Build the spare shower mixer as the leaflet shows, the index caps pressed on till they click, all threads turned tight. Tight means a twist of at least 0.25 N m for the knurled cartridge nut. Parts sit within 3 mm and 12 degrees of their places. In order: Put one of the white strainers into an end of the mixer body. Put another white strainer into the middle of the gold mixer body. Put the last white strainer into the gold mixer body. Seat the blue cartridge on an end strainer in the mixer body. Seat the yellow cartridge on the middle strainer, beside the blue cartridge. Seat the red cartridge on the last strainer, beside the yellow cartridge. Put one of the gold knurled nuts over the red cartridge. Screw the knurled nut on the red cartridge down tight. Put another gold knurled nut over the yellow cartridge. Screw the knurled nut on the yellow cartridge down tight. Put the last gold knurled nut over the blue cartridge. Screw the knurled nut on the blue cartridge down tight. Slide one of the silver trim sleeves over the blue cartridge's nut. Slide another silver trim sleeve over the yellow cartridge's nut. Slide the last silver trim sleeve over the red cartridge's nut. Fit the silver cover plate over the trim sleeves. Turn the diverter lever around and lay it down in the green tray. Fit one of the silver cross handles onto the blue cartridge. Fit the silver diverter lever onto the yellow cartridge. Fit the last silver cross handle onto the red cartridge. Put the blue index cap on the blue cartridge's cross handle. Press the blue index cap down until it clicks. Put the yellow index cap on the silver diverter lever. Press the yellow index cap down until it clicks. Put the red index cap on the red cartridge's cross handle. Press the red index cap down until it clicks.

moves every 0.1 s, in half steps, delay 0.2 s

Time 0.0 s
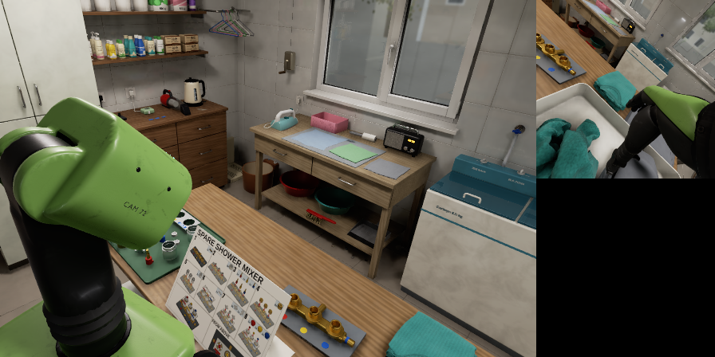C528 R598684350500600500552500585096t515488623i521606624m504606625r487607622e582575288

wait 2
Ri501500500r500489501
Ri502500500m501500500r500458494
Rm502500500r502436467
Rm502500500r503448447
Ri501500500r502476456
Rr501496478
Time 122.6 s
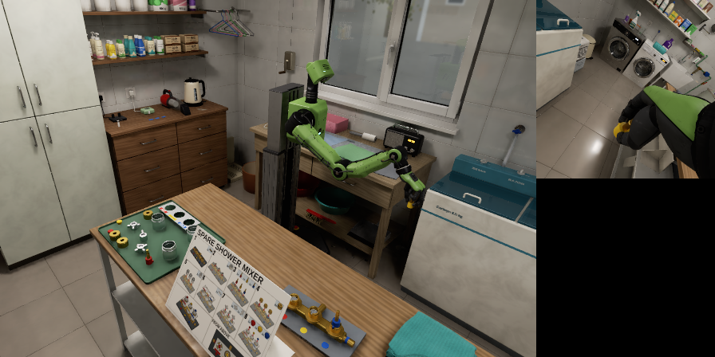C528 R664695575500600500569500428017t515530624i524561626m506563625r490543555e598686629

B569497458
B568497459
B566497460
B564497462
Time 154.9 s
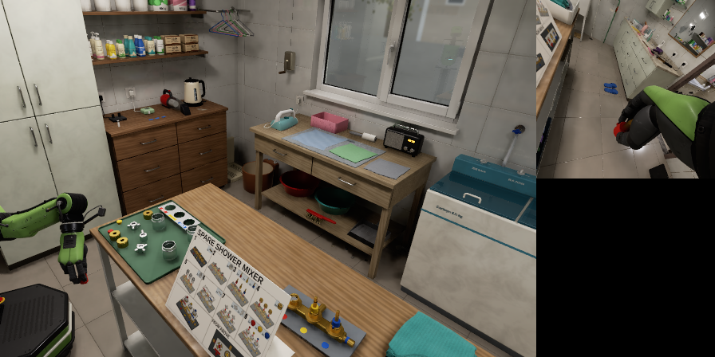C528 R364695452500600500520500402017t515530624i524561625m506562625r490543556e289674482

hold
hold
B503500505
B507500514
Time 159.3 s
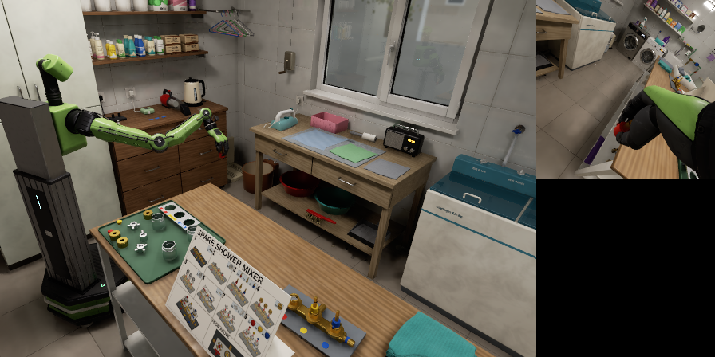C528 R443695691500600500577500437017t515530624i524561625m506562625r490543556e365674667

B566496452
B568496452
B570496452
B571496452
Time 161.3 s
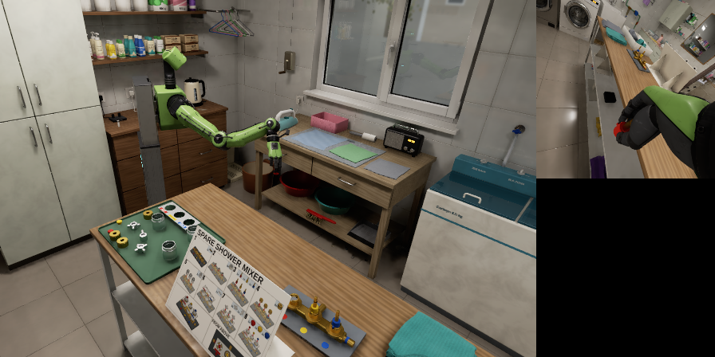C528 R517695646500600500511500401017t516530624i524561625m506562625r490543556e444674683

B561497460
B559497461
B555497463
B552498466
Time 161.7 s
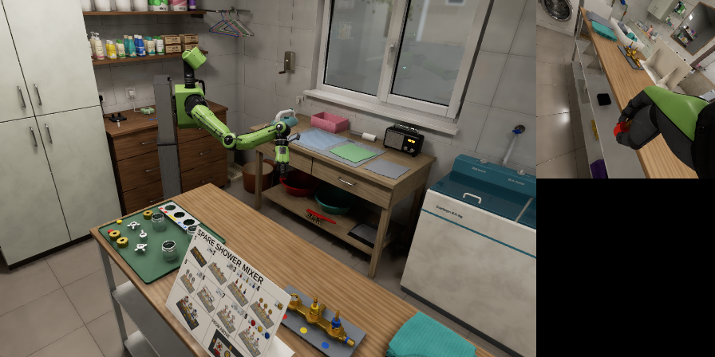C528 R525695632500600500497500400017t515530624i524561625m506562625r490543556e458674679

R498498500 B549498469
B546498471
B542499473
B538499477
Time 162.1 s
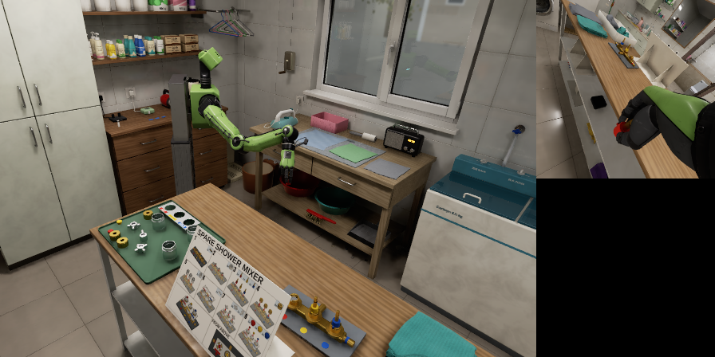C528 R531695620500600500486500401017t515530624i524561625m506562625r490543556e469674674

B534499479
Rt500519494 B531499482
R500500502 B527500485
B522500488
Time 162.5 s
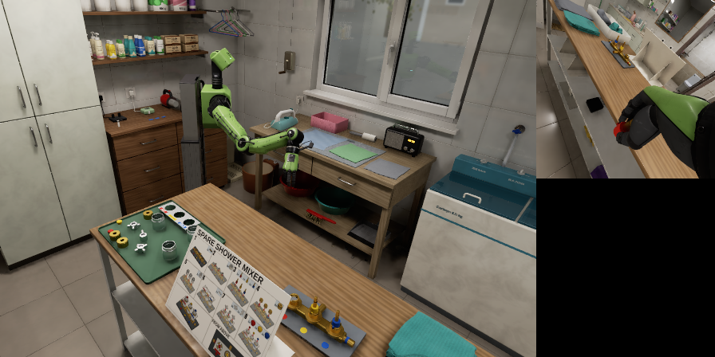C528 R534695611500600500478500402017t515530624i524561625m506562625r490543556e477673670

B518500489
B514500491
B509500494
B505500496
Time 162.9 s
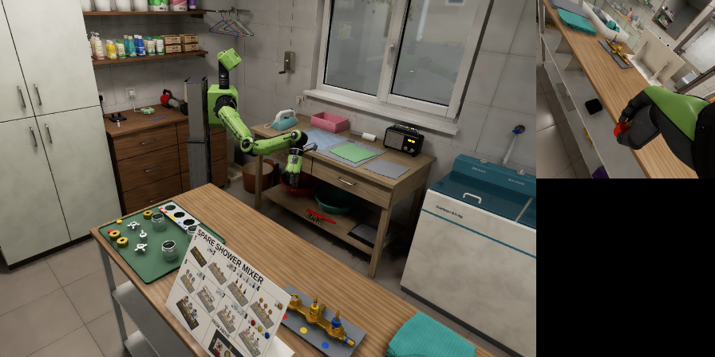C528 R537695607500600500474500403017t514530624i524561625m506562625r490543556e483674668

B504500494
B509500484
Rt502519494 B519499469
R500500498 B529499456
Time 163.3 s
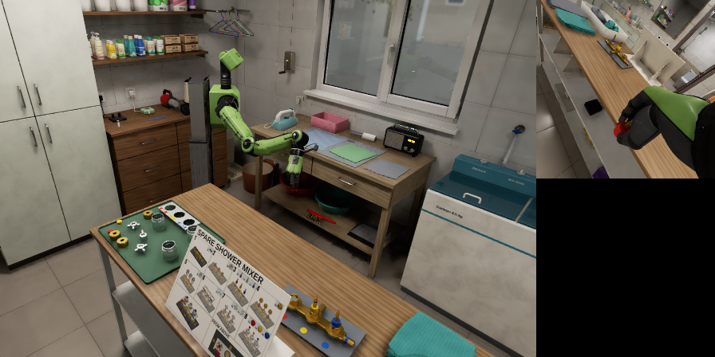C528 R537695606500600500473500404017t514530624i524561625m506562625r490543556e484674667

B538498447
R502502498 B544498439
B547497433
B547497433
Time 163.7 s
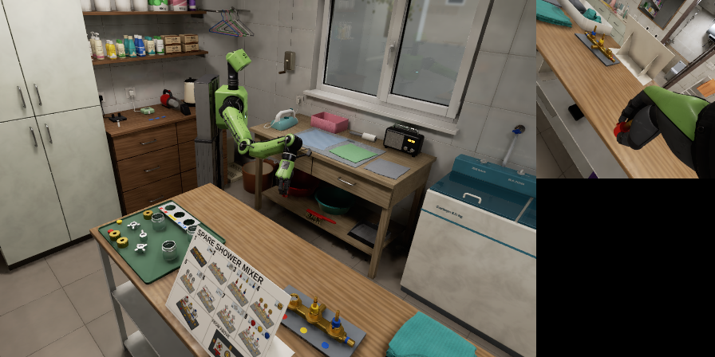C528 R523695590500600500459500409017t515530624i524561625m506562625r490543556e481674660

B544498436
B538498444
R500498502500500500500 B531499452
B522499467
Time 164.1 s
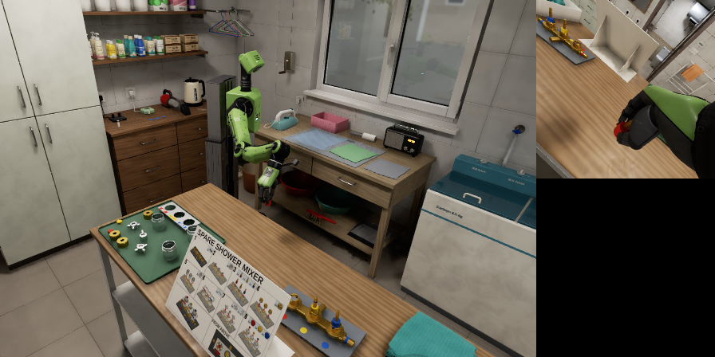C528 R504695572500600500442500419017t515530624i524561625m506562625r490543556e476673649

R500498504 B512500483
Rt503519494 B505500493
B505500496
R500498502 B510500494
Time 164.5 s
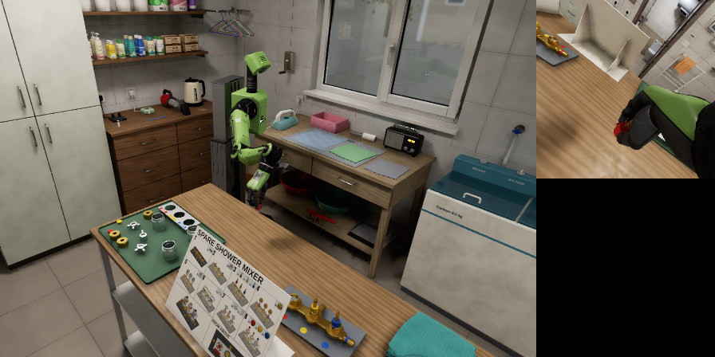C528 R496695566500600500435500424017t515530624i524561625m506562625r490543556e473673643

B517500491
B524499490
B530499490
B535500491
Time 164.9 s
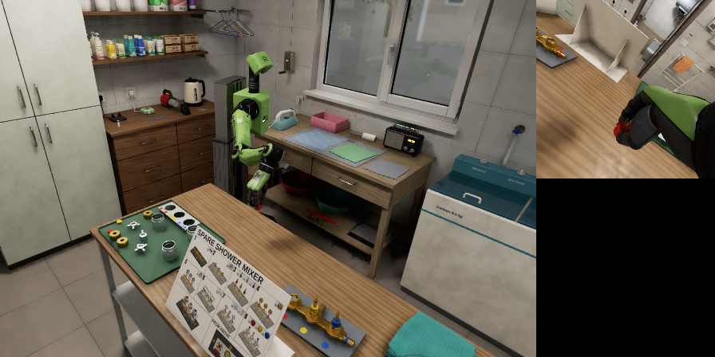C528 R496695563500600500434500425017t515530624i524561625m506562625r490543556e474674642

B540500489
B545499484
B550499481
B554499481
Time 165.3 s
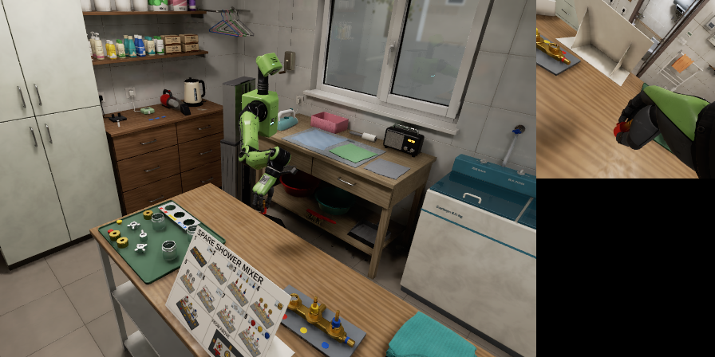C528 R502695555500600500431500428017t515530624i524561625m506562625r490543556e483674635

B558499480
R502500500 B561499478
B565499477
B567498475
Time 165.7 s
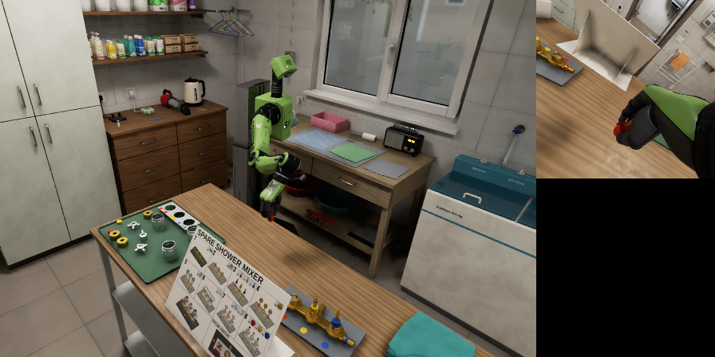C528 R511695543500600500427500432017t515530624i524561625m506562625r490543556e496674624

B570498474
B571498475
R500498500 B572498475
B573498473
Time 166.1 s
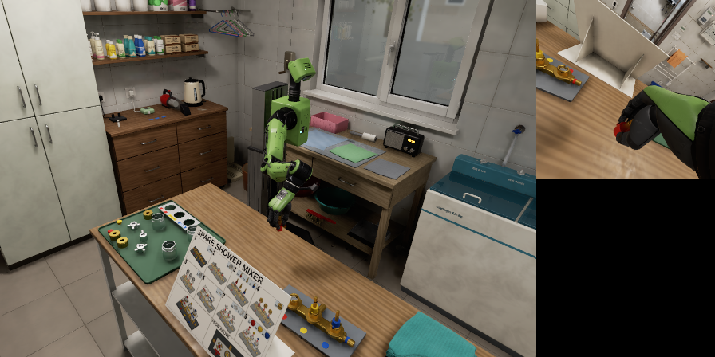C528 R519695526500600500422500438017t515530624i524561625m506562625r490543556e510674608

B574498473
B574498474
B573498474
R500500500 B572498474
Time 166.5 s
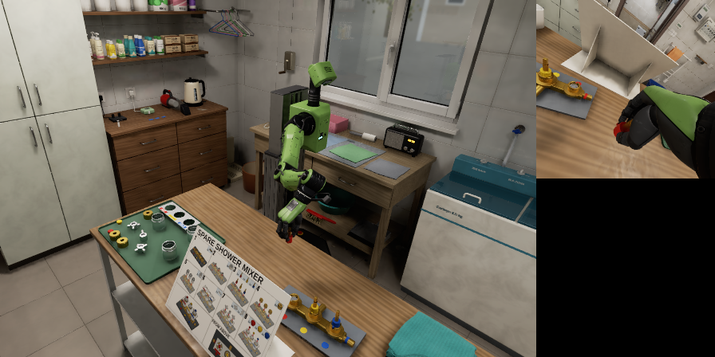C528 R527695508500600500417500445017t515530624i524561625m506562625r490543556e525673591

B571498475
B568498476
B565499477
B563499479
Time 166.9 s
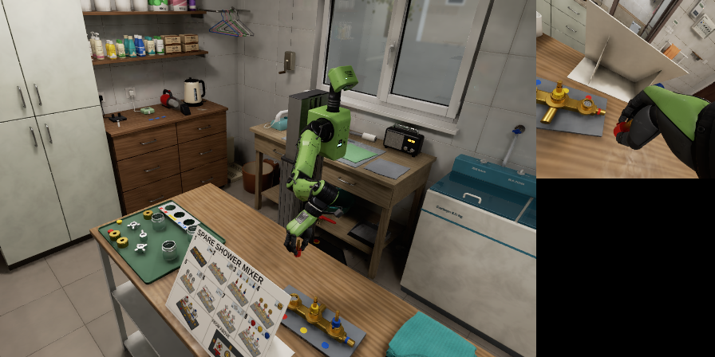C528 R534695489500600500413500451017t515530624i524561625m506562625r490543556e538673572

B560499479
B556499479
B551499481
R500498502 B546499483
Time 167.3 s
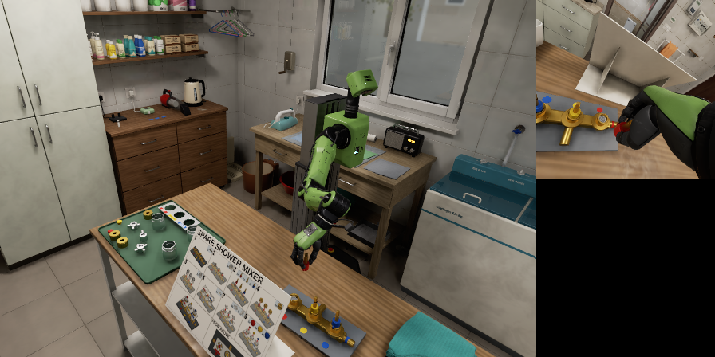C528 R539695473500600500410500457017t515530624i524561625m506562625r490543556e549673555

R500498502 B542499485
B537499488
B532500490
R500498502 B526500492
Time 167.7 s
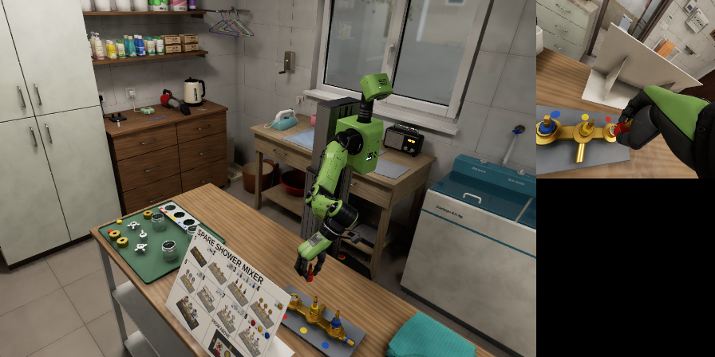C528 R541695461500600500407500462017t515530624i524561625m506562625r490543556e556674541

B520500493
B514500494
B509500496
B503500495
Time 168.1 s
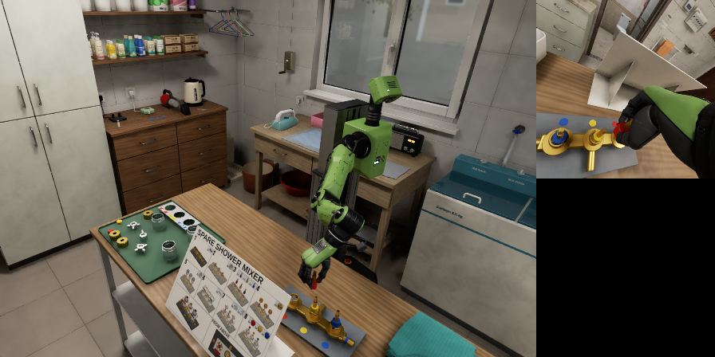C528 R543695454500600500407500464017t515530624i524561625m506562625r490543556e560674533

B500500484
B499500468
R494498502 B500500459
B500500464
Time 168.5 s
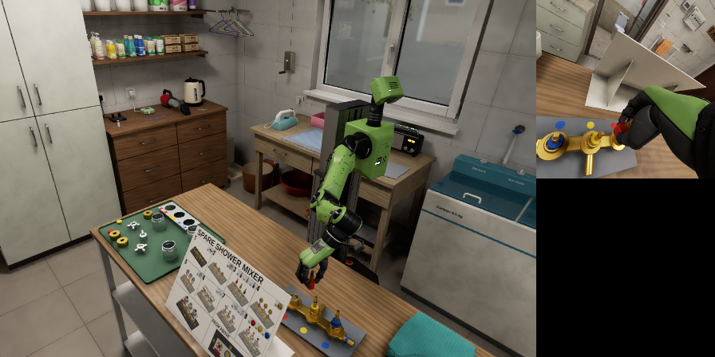C528 R539695455500600500406500467017t515530624i524561625m506562625r490543556e559674533

B500500481
R508498498m500491497
hold
hold
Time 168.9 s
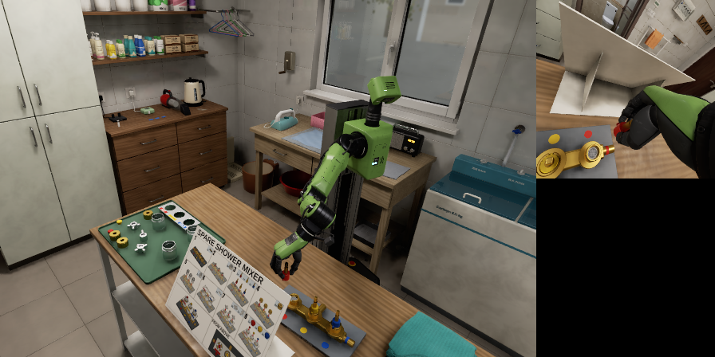C528 R522695463500600500403500475017t515530624i524561625m506562625r490543556e548673539

hold
hold
hold
R518498498500498500500
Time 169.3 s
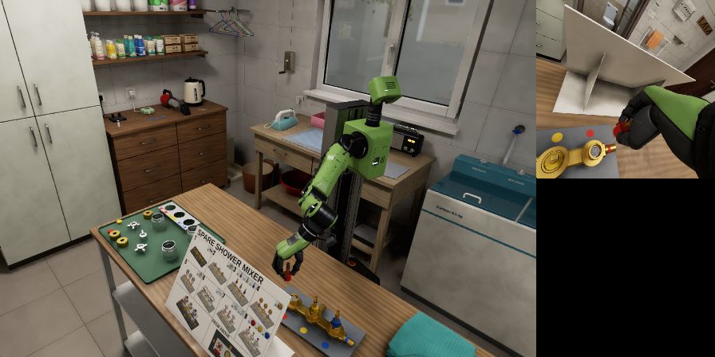C528 R523695462500600500403500475017t515530624i524561625m506562626r490543556e549674538

R532502496500496500500
R536520495
R530538496500502498500
R518554498500506498500
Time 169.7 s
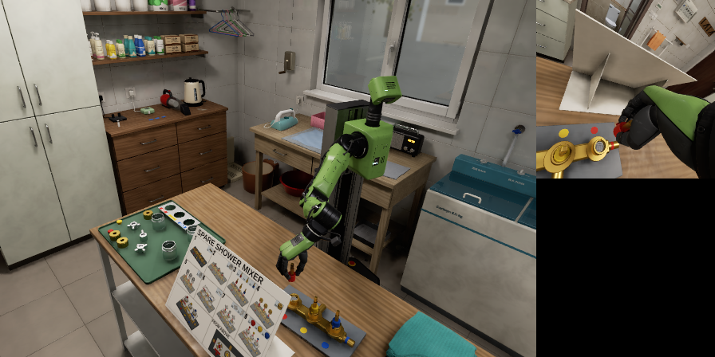C528 R527695462500600499404500473017t515530624i524561625m506562626r490543556e550675538

R506562500500510498500
R502556500498510498500
R500544500498508500500
R500528500
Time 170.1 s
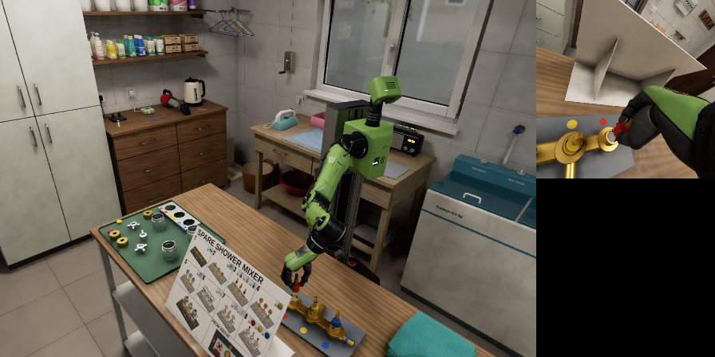C528 R530707461502600499402502478017t516530624i524561625m506562626r490543556e552679539

R500516502500502500500
R500506500
R502502500
hold
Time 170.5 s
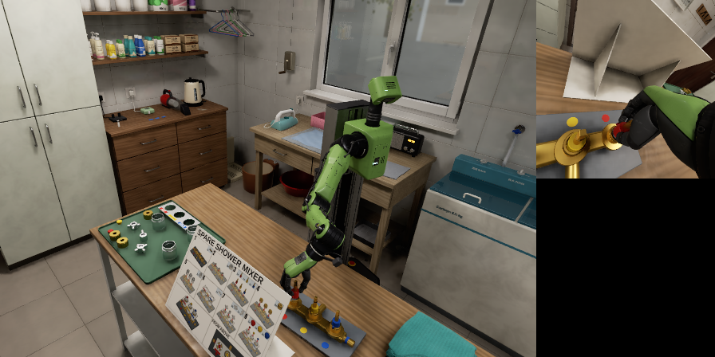C528 R530713462502600499402501481017t516530624i524561625m506562626r490543556e553682540

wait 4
R498500502
R496500502500502500500
R496504502
R498506502
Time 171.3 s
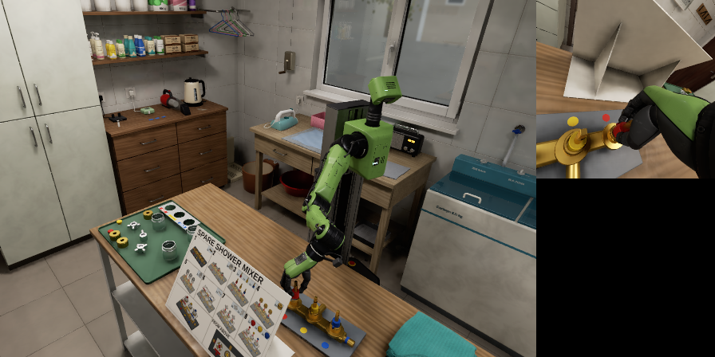C528 R530713462502600499402501481017t516530624i524561625m506562626r490543556e553682540

R500508502
R502508500500500500500
R502508500
R500508502
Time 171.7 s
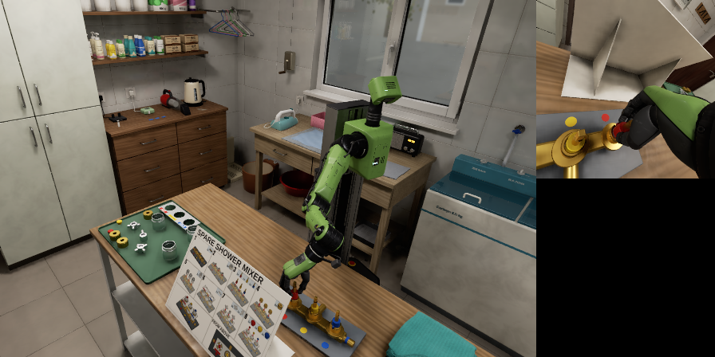C528 R530715462501600499402501482017t516530624i524561625m506562626r490543556e553682540

R500508502
R500508500
hold
hold
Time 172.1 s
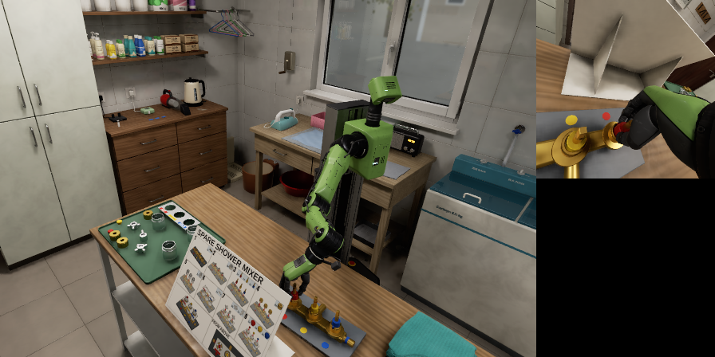C528 R530716462501600499402501482017t516530624i524561625m506562626r490543556e553683540

hold
Rt501515496i499493498m499493497
Rt500505499i500498499m500497499
Rt500499500i500501500m500501500
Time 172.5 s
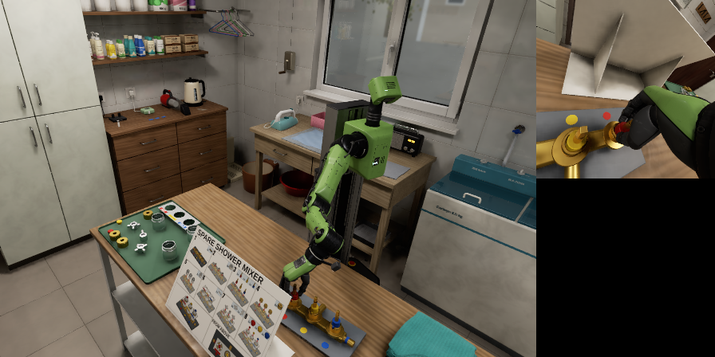C528 R530717462501600499402501482017t516530624i524561625m506562626r490543556e553683540

Rt500498500i500502500m501502500
R500498500t500497500i500503500m500504500
R500496500t500496500i500504500m500505500
R500486500t500492500i500509500m500509500r500498504
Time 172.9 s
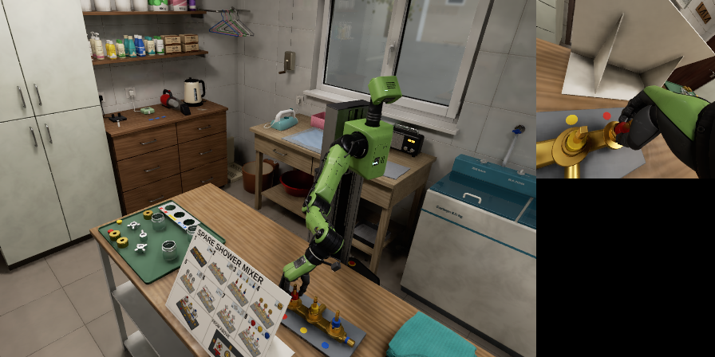C528 R530717462501600499402501482020t515528625i524562625m506563626r490543556e553683540

R500474502500498500500t500498500i500505500m500503500r500497506
R502460502500496500500t500492500i500511500m500509500r500498508
R502448500500492500500t500491500i500511500m500510500
R500434500502488502500i500510500r500500504
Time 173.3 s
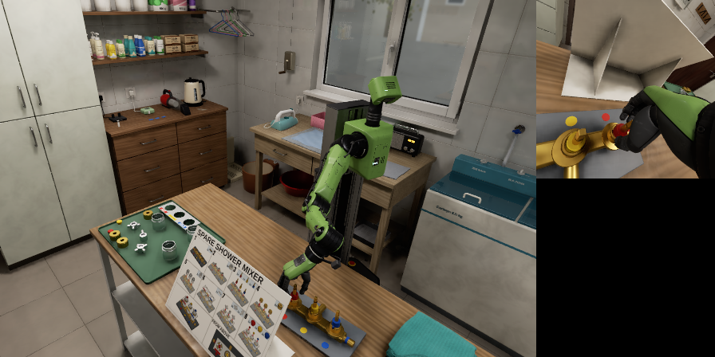C528 R530714462501600499402501481034t515522625i524570625m506571626r490541559e553682540

R498428498502484502500
R486438490500482502500r500500502
R474456480500480500500t500499500
R470478474500482500500
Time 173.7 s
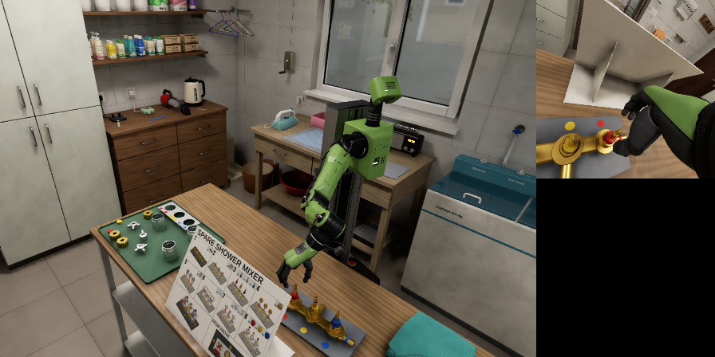C528 R529701462500600500404500473052t515513625i524580625m506581626r490540565e551678539

R472494476500486500500
R484500486500492500500
hold
hold
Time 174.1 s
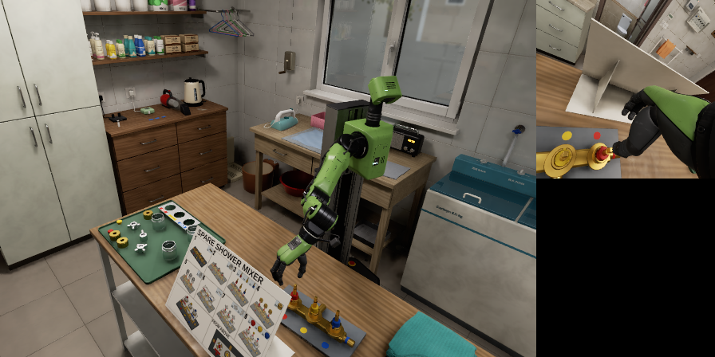C528 R524695457500600500408500461054t515513625i524581625m506581626r490540566e551672537

hold
hold
hold
hold
R502500500
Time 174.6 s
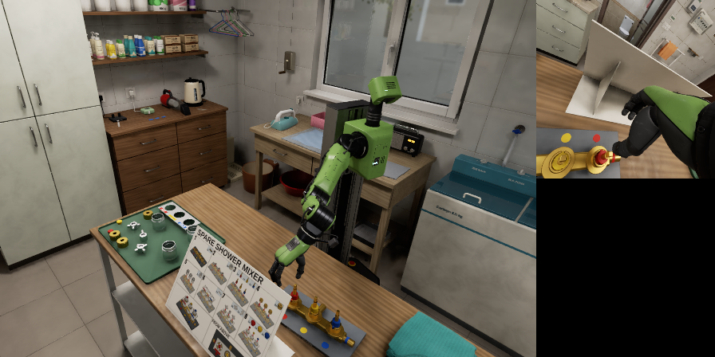C528 R523695456500600500408500460054t515513625i524581625m506581626r490540566e551672537

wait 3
B498500503
B491500511
B481500523
R502498504 B471499535
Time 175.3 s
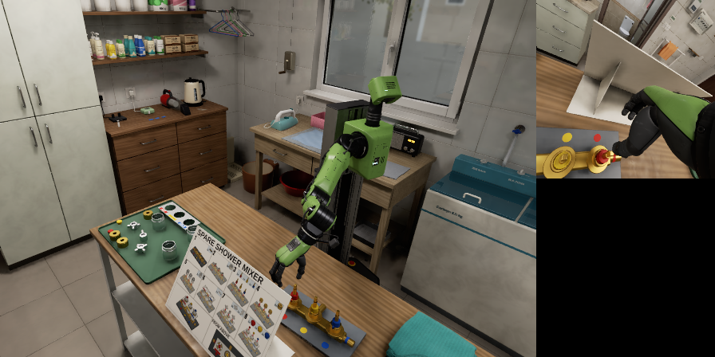C528 R524695456500600500409500459054t515513625i524581625m506581626r490540566e551672537

B462498547
R502498502 B454498555
R502498500 B447497563
R500498502500498500500 B442496570
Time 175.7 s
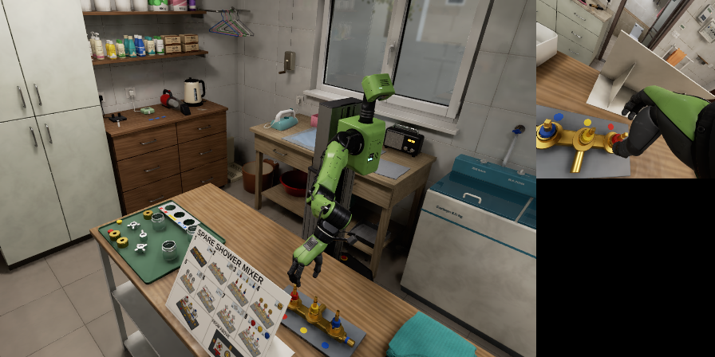C528 R540695458500600500414500449054t515513625i524581625m506581626r490540566e556672540

B439496574
B437496575
B436496577
B438495576
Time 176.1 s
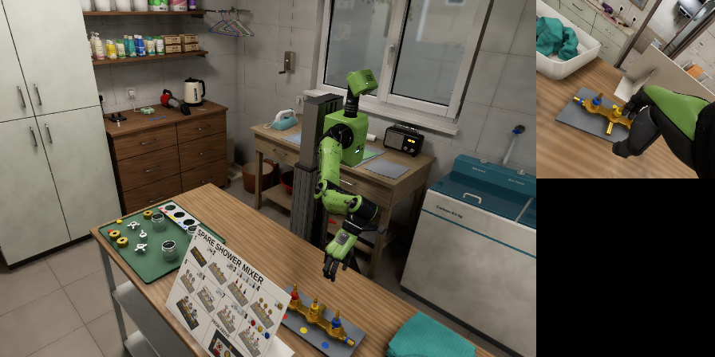C528 R567695467500600500427500431054t515513625i524581625m506581626r490540566e565672550

B441496572
B446496564
B452497557
B460498548
